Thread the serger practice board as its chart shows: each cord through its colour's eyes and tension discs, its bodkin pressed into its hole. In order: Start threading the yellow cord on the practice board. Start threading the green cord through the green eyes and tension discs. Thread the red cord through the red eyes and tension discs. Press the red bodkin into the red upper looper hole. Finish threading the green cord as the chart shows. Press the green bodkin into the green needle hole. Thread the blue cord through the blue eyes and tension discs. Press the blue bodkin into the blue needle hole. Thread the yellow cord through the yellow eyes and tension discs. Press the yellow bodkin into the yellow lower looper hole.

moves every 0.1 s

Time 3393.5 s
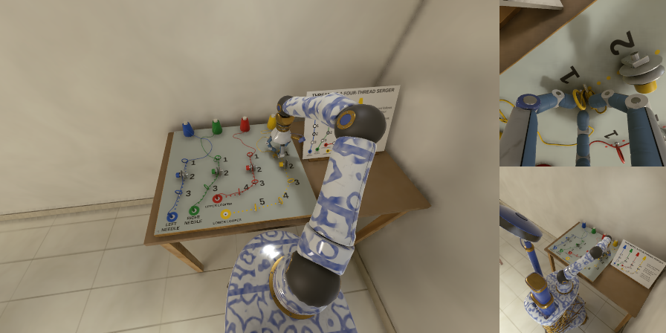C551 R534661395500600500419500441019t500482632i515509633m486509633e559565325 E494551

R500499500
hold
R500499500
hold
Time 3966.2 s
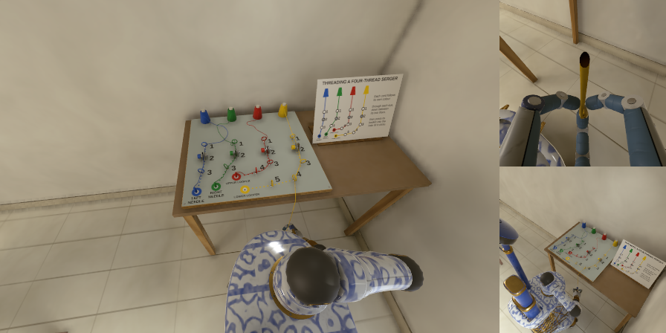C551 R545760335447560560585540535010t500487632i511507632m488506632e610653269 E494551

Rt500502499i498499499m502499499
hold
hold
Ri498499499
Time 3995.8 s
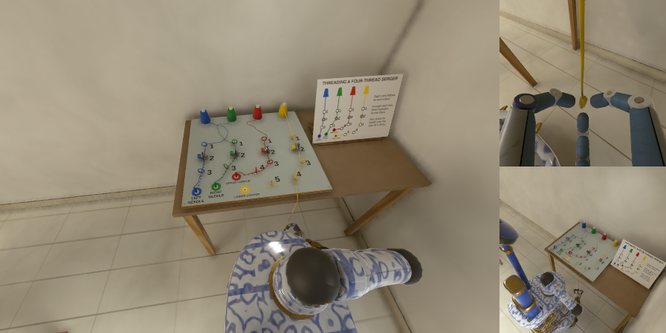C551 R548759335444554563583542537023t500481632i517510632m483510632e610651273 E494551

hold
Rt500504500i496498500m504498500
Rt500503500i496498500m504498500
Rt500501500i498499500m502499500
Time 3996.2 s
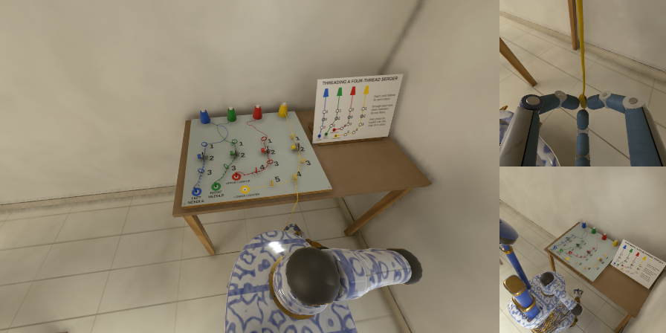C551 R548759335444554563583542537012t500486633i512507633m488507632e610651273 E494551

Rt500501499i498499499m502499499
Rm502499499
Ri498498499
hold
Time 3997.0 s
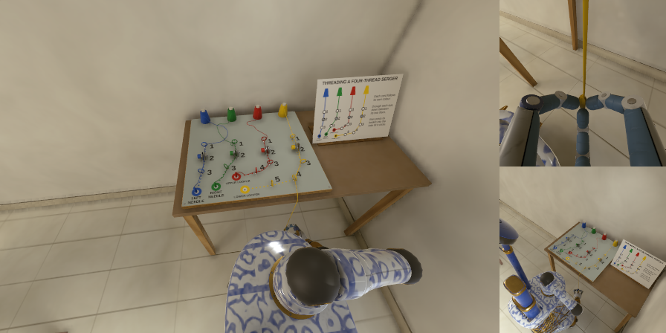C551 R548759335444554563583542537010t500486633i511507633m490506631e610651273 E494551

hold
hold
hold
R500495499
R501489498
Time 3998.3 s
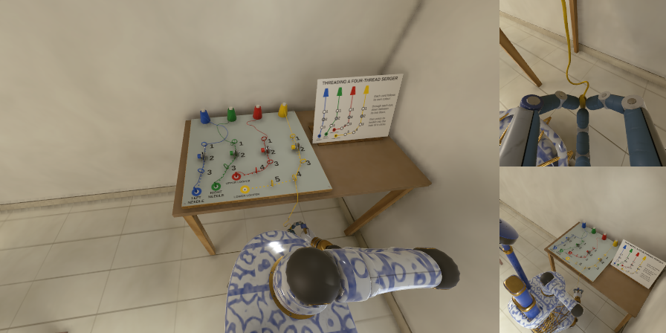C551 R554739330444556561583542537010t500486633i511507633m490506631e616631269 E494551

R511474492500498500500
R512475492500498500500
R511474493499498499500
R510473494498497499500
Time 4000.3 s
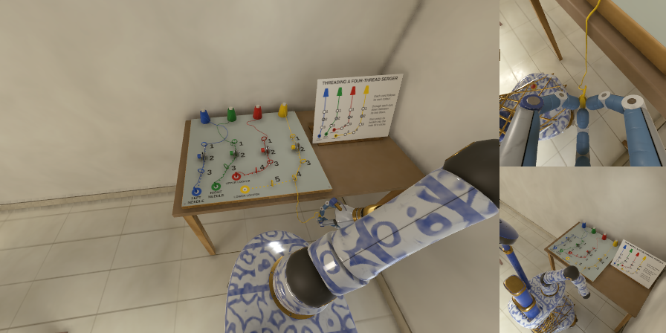C551 R572678321447580530577530557010t500486633i511507633m490506631e583552285 E494551

R499471502496491493500
R497471503496491493500
R496474504497490493500
R495478504498490494500
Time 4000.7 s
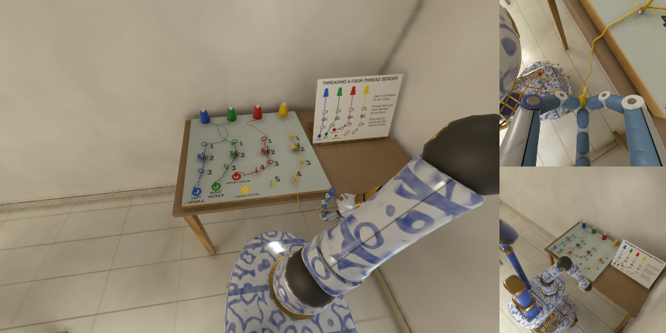C551 R571666321454587518571524566010t500487633i511507633m490506631e567542284 E494551

R496487503499493497500t500502498
R499496501499497499500
hold
R500500500
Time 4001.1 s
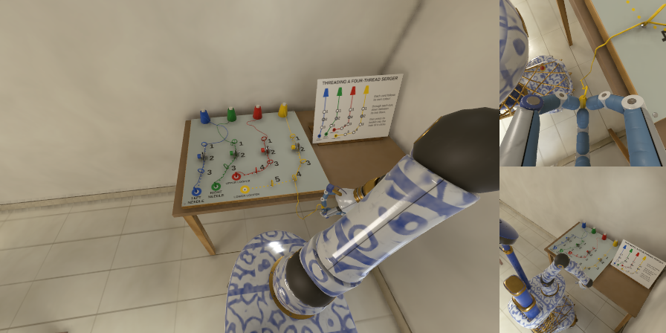C551 R570663322455588514568523570010t500487632i511507633m490506631e563540284 E494551

hold
hold
hold
R496490503500495497500
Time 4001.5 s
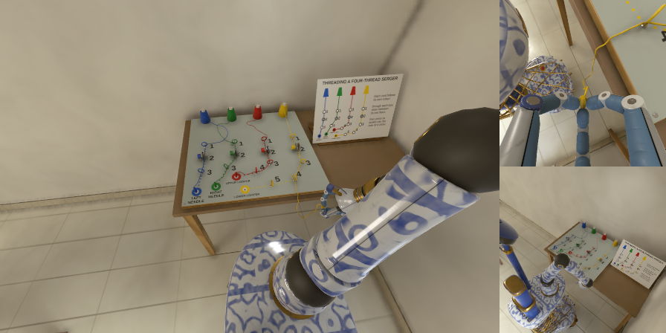C551 R570663322455588514568523570010t500487632i511507633m490506631e563540284 E494551

R492481506499491494500
R489479507498489493500
R488480507498488493500
R486482507499488493500
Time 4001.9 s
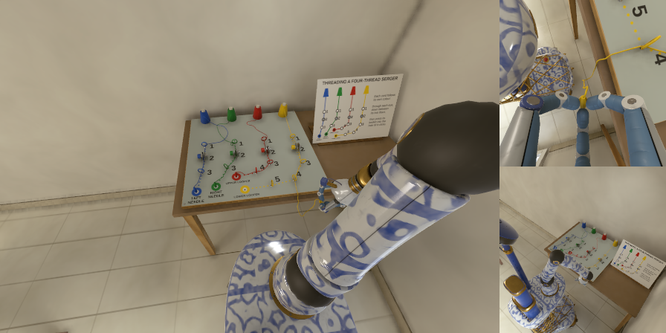C551 R566654324463593506558518579010t500487632i511507633m490506631e552536280 E494551

R484483507499489493500
R482486508499489493500
R481488508500488493500
R480490508501488493500
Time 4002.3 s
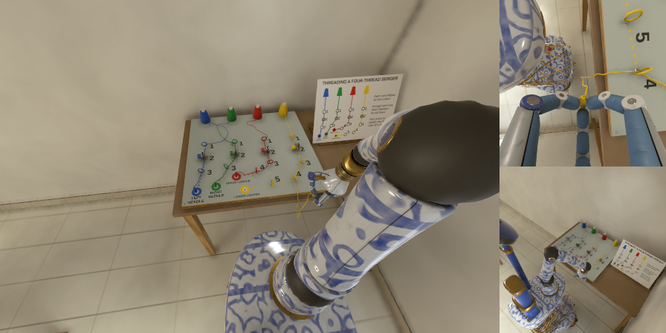C551 R559648328473596499545513588010t500487632i511507633m490506631e544534276 E494551

R479492508501489493500
R478493509501489493500
R479494511501489493500
R479496512501489493500
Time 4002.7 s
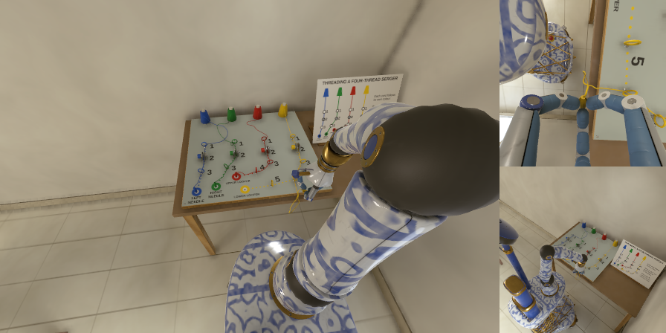C551 R550645332485599497530508595010t500487632i511507633m490506631e538533274 E494551

R480497513502489493500
R483497513503488494500
R486497513503488494500
R488498513503488494500
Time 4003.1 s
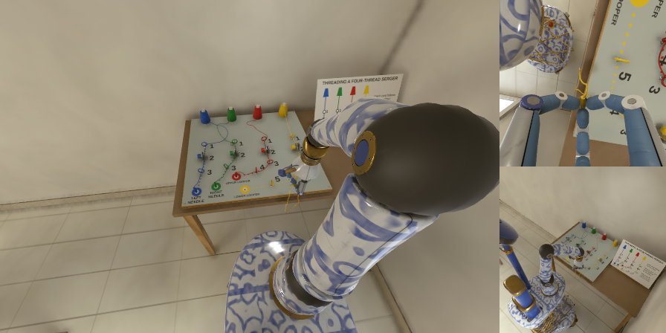C551 R543644338496600498514502599010t500487632i511507633m490506631e536533274 E494551

R489499513503488495500
R491499514504489495500
R492500515504489494500
R493501515503488494500
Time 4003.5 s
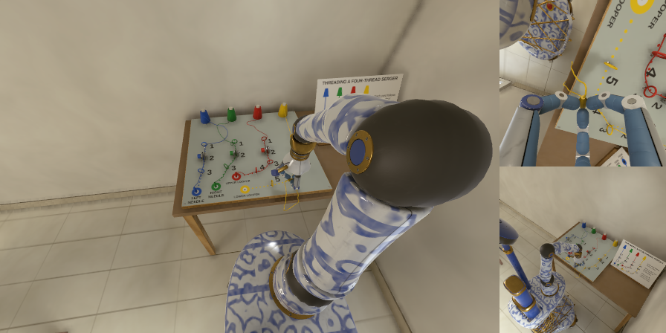C551 R539644344504600503496497600010t500487632i511507633m490506631e536533276 E494551

R494501517504488495500
R495502517504488496500
R497504518504487496500
R498505519504487496500
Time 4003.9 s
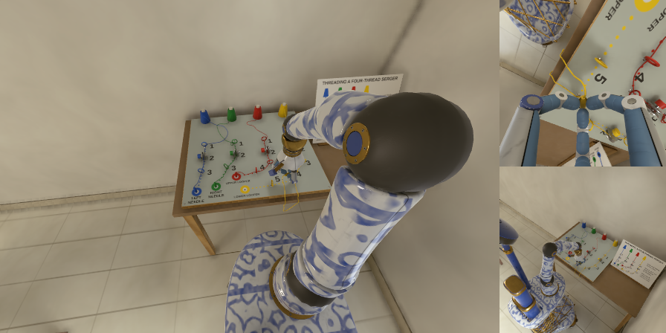C551 R538645352510599510476493597010t500487632i511507633m490506631e536534281 E494551

R499506519504488497500
R500506517504489497500
R501505516504490497500
R501505514504491497500
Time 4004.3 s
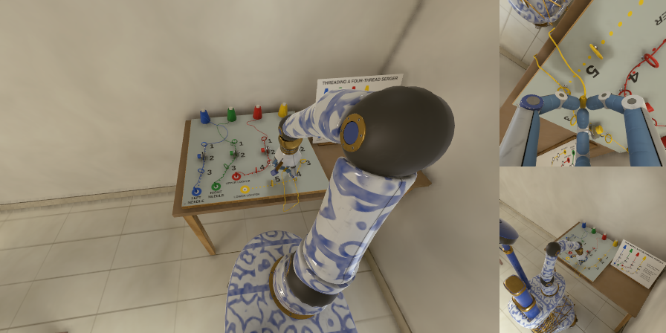C551 R538648360512598517460490591010t500487632i511507633m490506631e538536286 E494551

R501504512503492498500
hold
hold
R500500500
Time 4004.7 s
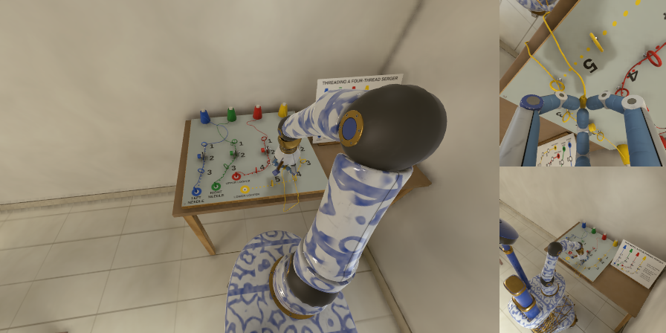C551 R538649363513597520453488587010t500487632i511507633m490506631e538536288 E494551

hold
hold
hold
hold
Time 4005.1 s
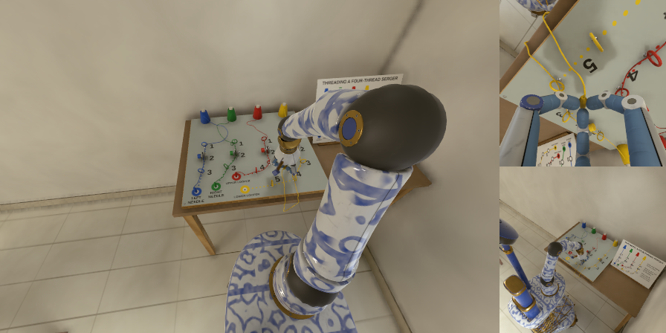C551 R538649363513597520453488588010t500487632i511507633m490506631e539536288 E494551

hold
R502499503501499499500
R503498507501498499500
R504497510501498499500
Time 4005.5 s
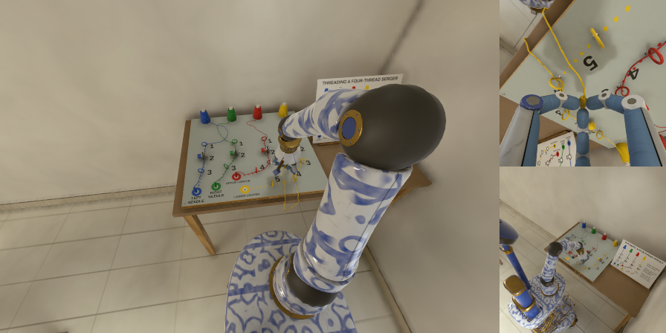C551 R539648365513597521452488587010t500487632i511507633m490506631e539536289 E494551

R504496512501497499500
R504496513502496499500
R505496513502497499500t500501500i499497498
R505496513502497499500
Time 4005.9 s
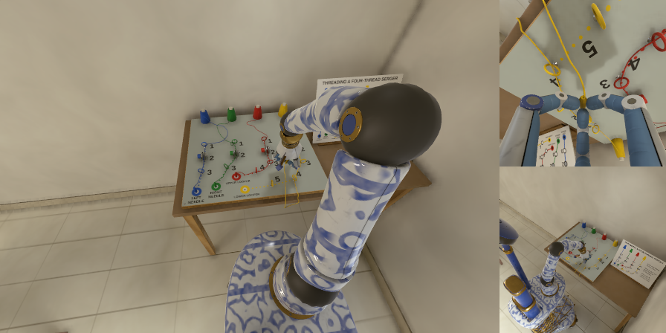C551 R541647370514596524448487584010t500487632i511507633m490506631e540537291 E494551

R505497514502496500500
R505498514502496499500
R505498514503496499500
R504499514503495499500
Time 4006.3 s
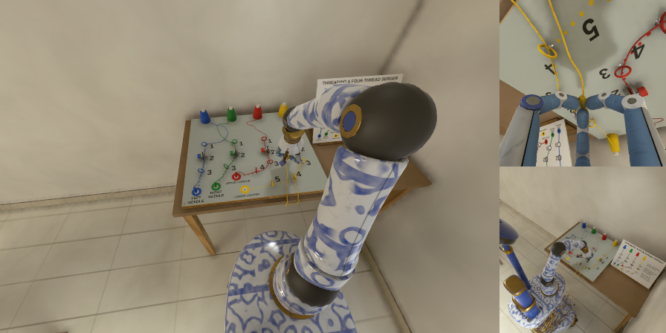C551 R543646376513595527443485580010t500486633i512507632m490506631e542538294 E494551

R505501513503495499500
R505504512503494498500e508504507
R504508510504493498500e507504507
R502512505505492498500
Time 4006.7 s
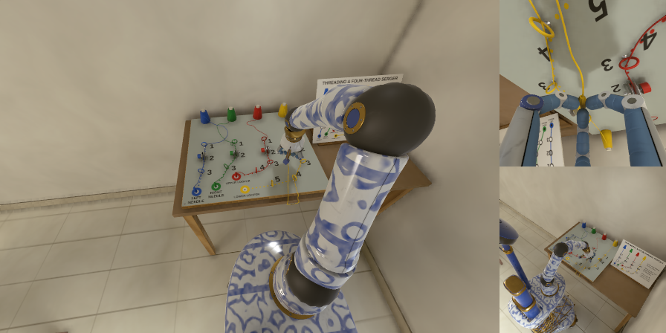C551 R545648382513594533435483574010t500486633i512507632m490506631e544540297 E494551

R500514500506492498500
R499513497506492499500
R498513494505492499500
R498513492505493499500
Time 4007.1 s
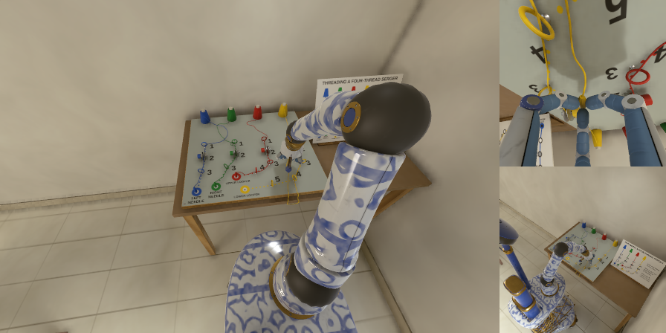C551 R544654381510590541426479564010t500486633i512507632m490506631e543540297 E494551

R498512491505494499500
R498511490504495499500
R497510490503496499500
R498509493502497499500
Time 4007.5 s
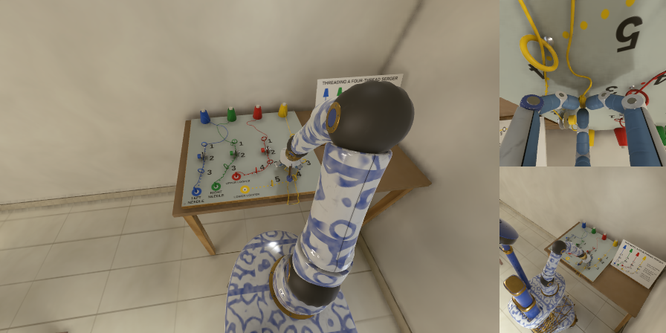C551 R543659377507588548421476556010t500486633i512506632m490506631e537540298 E494551

R499508496501498500500
R500507498
R500506499
R500503500500500499500
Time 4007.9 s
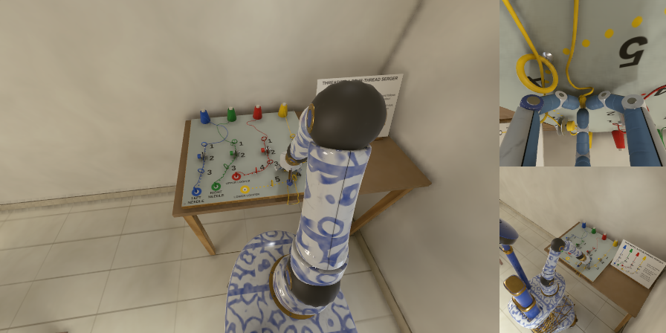C551 R543662376506587549420475554010t500486633i512507632m490506631e531541300 E494551

hold
hold
R500500500
hold
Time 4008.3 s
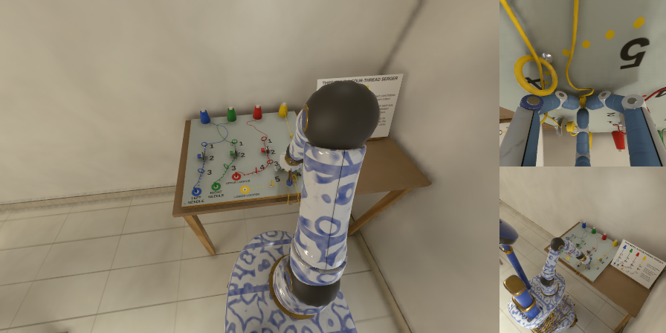C551 R543662376507587549420476554010t500486633i512507632m490506631e530541300 E494551

hold
hold
R500501500
hold
R500501500
